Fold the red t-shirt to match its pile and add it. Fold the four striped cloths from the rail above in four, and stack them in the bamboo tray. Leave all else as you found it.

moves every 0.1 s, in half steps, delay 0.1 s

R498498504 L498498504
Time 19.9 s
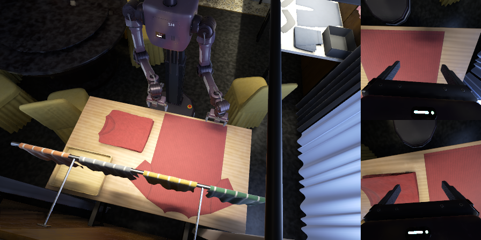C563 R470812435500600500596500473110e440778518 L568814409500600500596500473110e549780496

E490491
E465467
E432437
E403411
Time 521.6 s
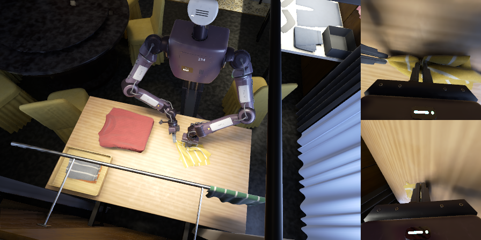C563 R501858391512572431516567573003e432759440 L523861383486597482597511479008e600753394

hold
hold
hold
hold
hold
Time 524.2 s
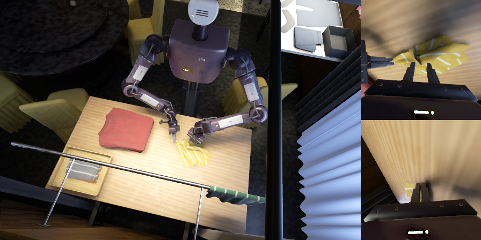C563 R501858390512572431516567573003e432759440 L530844383482597484578505438030e611741390

L509496502495522497500e502484491
L509496504498522498500
L509496504498522498500
L511498504496522499500
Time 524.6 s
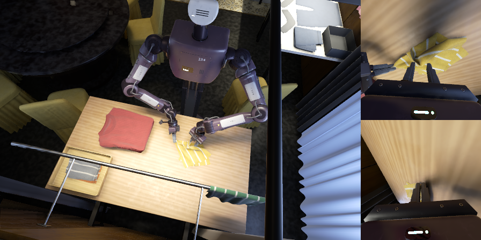C563 R501858390512572431516567573003e432759440 L533843384481597485566502425030e612738389

L511498502496522499500
L511500504496524499503
L509500504496524499500
L509500504495522497500
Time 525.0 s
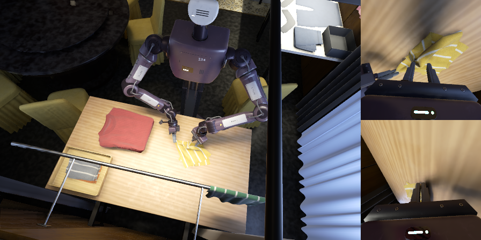C563 R501858390512572431516567573003e432759440 L535843384479597485552498414030e615736389

L511500502495522497500
L511500502496522499500e503486493
L511502504498522498500
L509500502496522499500
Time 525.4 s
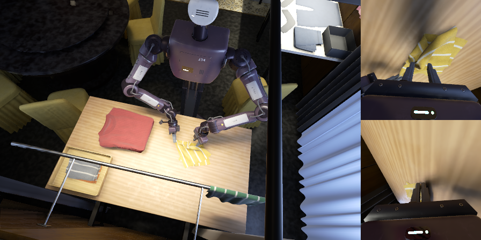C563 R501858390512572431516567573003e432759440 L537844384478597486536495407033e616733388

L509502504496522499500
L509502504496524499500
L509502504496524499500
L511504504496522499503
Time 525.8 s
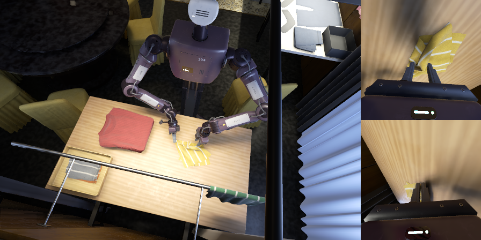C563 R501858390512572431516567573003e432759440 L539844384477596487518491402033e617732388

L511504504496522499500
L511502502496522499500
L509502502494522499500
L509504502494520499500
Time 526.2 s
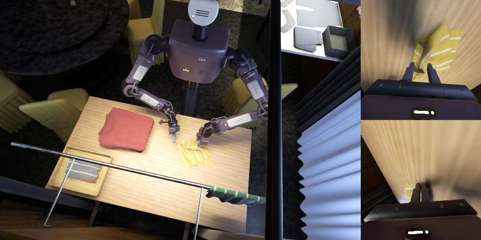C563 R501858390512572431516567573003e432759440 L542845385475596488501488401035e618730388

L505502505498512498500
hold
hold
hold
hold
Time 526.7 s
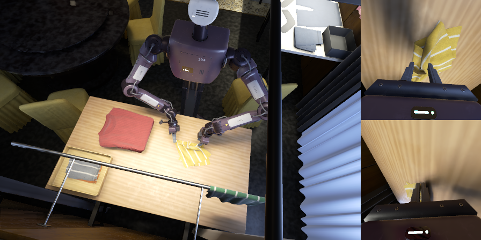C563 R501858390512572431516567573003e432759440 L543846385475596488494486401036e619729388

hold
R498472500500502502500 L512490499498498509503
R498446498501504504500 L524482497495496515506
R498438498501504506500 L530480496496494517500
R498440498501504506500 L528482496496494517504e554492542
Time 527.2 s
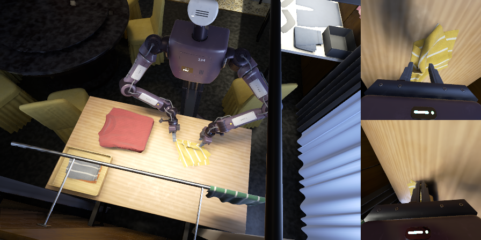C563 R500850390509572432516567573003e429757440 L546843384468594486497484401042e624728391

R494442493499506506500 L520486496496494517500
R496446489497506507500 L513492495493496516500
R495450487497506507500e495482485 L507494496493496514500
R495448487499506506500e496482482 L508494498494494511503e521502524
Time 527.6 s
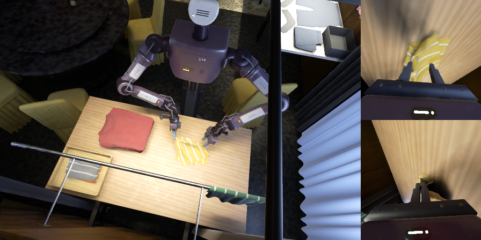C563 R500838388503572431515568572003e426753438 L550841383457588481503480402045e634726399

R497448488499506506500 L512494497494494511500
R497448488497506507500 L510492498493496514500
R499450486497506507500 L505492497492496512500
R499454484497506507500 L503496497492496512503
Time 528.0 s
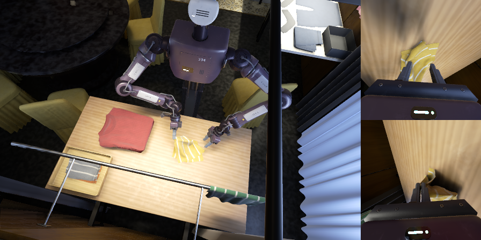C563 R499826385496572430515569571003e425749434 L552840382450583475509476403048e638726405

R498454482497506507500 L499498496492496512500
R499454484497506507500 L500498498494496509500
R499454484497506505500 L500498498494496511500
R501454484497506505500 L500498498494496511500
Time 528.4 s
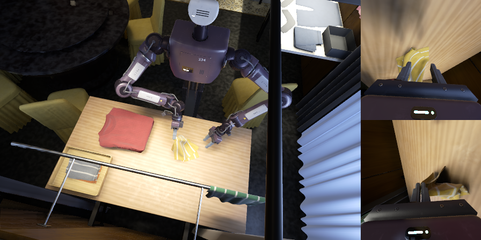C563 R499816380489570429514571569003e426745429 L552839381444577469514472405051e640727407

R501452484497506507500 L495498497492494510500
R501450485497506507500 L493500495490494510504
R501450485497506507500 L489500496490496512500
R499454488497506507500 L487500499492496510500
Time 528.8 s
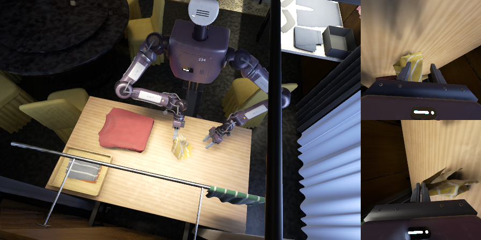C563 R499806376483568429514573567003e427742425 L552840379439570463520468407051e640730408

R499470494 L492500500495496505500
R500490500498502500500
hold
hold
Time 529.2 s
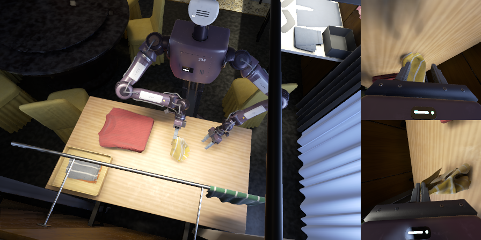C563 R500801374480567429514574566003e429739422 L550840379437567459523466409055e639732408

R498498502
hold
hold
hold
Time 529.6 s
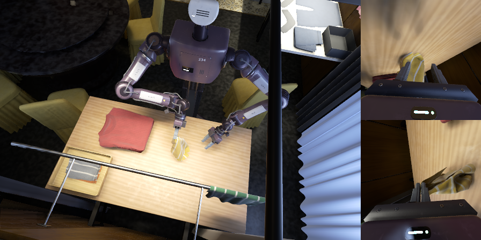C563 R500801374480567429514574566003e429739421 L550840379437567459523466409055e639732408

hold
R497500505
R495500505 L497498503
hold
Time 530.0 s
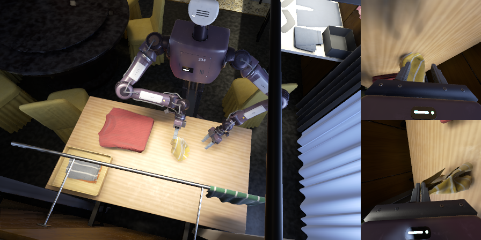C563 R499801374480567429514574566003e429739421 L550840379437567459523466409055e639732408

hold
hold
hold
hold
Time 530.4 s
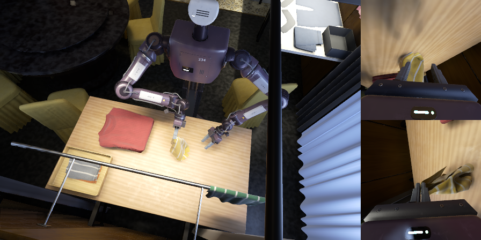C563 R499801374480567429514574566003e428739422 L550840379437567459523466409055e638733408

hold
hold
hold
hold
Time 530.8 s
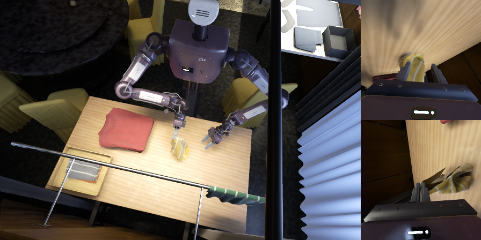C563 R499801374480567429514574566003e428739422 L550840379437567459523466409055e638733408

hold
hold
hold
hold
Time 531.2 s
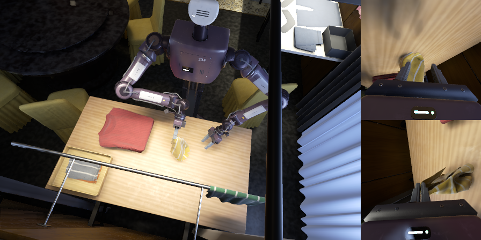C563 R499801374480567429514574566003e428739422 L550840379437567459523466409055e638733408

hold
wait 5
R499484494499494496500 L494494509496496499500
R499470486498488490500 L491488516493492495500
R497466486497484488500 L490486521491490494500
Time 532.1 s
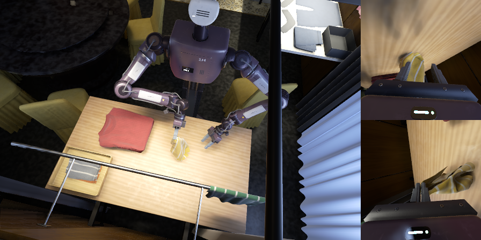C563 R500798373483567428513574566003e427739423 L550839380439566457525464410055e638733409

R497466488497484488500 L490486521491490494500
R497464486497484488500 L490488521493490495500
R499464484496484489500e494562614 L492488518493490495500
R497468484496484489500e506552603 L491488516492490493500
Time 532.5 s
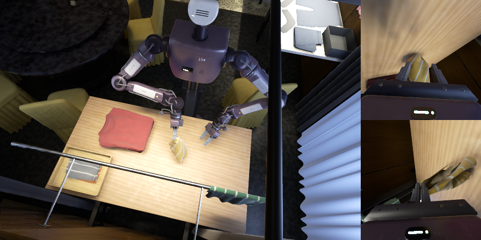C563 R499791369498567426512574567003e420751444 L548836384445566448530458414055e638736410

R499468486496484489500e518548594 L487488515493490495500
R497468488497484486500e534550585 L486486513493490495500
R499466486497482486500e550550569 L485484515492490493500
R495468487497480486500e555544548 L483484518492490493500
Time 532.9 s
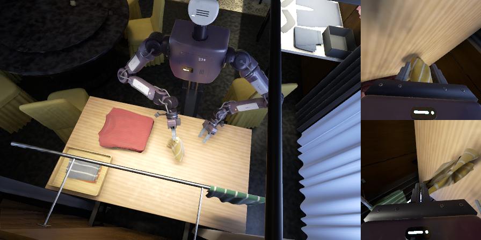C563 R499784366514565425510574566003e424762465 L545833387452565441534452419055e635740410

R495466487497480486500e547534521 L483484516493490495500
R496476493498486490500e531518500 L488490513495492497500
R498490498e513508495
Re503500497 L498498502498500498500
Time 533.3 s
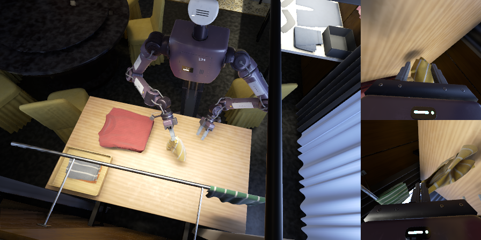C563 R498778363528562427508574566003e433769471 L542831390458564436538448423055e631747411

R500498502500500500500
hold
hold
hold
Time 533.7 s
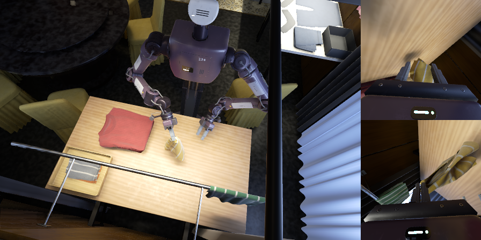C563 R498778363529562427508574566003e434769471 L542831390459564435537447424055e631747411

hold
hold
hold
hold
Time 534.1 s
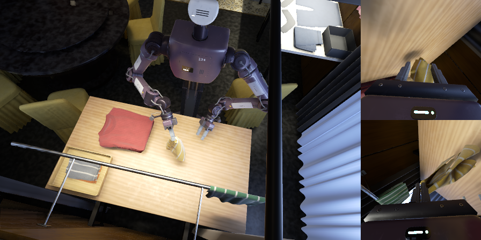C563 R498778363529562427508574566003e434769471 L542831390459564435537447424055e631747411

hold
hold
hold
hold
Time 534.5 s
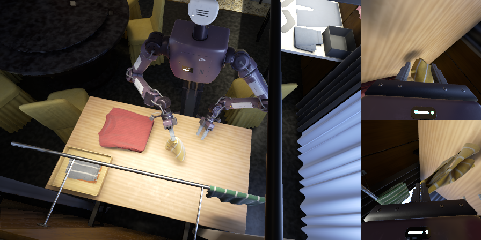C563 R498778363529562427508574566003e434769471 L542831390459564435537447424055e631747411

hold
hold
hold
hold
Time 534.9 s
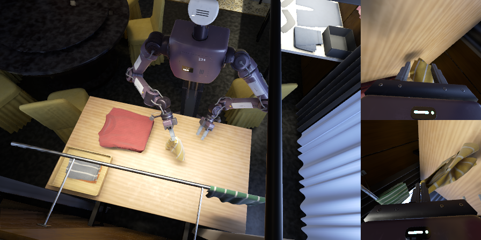C563 R498778363529562427508574566003e434769471 L542831390459564435537447424055e631747411

hold
hold
hold
hold
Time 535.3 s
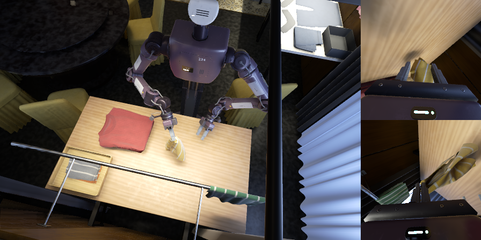C563 R498778363529562427508574566003e434769471 L542831390459564435537447424055e631747411

hold
hold
hold
hold
